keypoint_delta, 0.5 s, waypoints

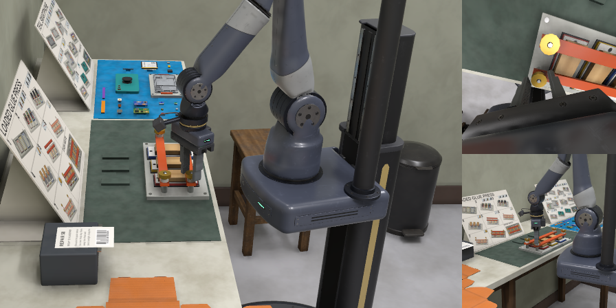R -41 833 1592, 1 100 1, -64 0 77, 36. Base. Camera 900, 3 44 90, 100 -7 0

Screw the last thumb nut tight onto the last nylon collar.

R500500500517500559481501440 B500500500
